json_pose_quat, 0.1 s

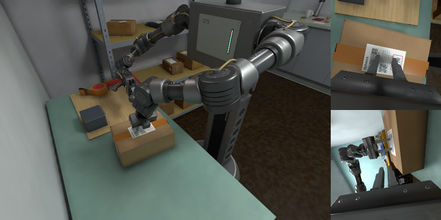R 454 -192 177, 15 97 -19, -3 -19 -98, 10. L 525 -44 120, -8 -42 -90, -98 18 0, 34. Base. Camera 797 508 695, -47 -63 -62, -79 61 -2
{"right": {"position": [0.454, -0.192, 0.177], "rotation": [0.634, -0.769, 0.061, -0.049], "gripper": 0.010}, "left": {"position": [0.525, -0.044, 0.120], "rotation": [0.169, 0.623, -0.750, 0.142], "gripper": 0.034}, "base": [0.000, 0.000, 0.000]}

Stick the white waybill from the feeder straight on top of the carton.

{"right": {"position": [0.454, -0.193, 0.176]}, "left": {"position": [0.523, -0.055, 0.128], "rotation": [0.168, 0.623, -0.751, 0.141]}}
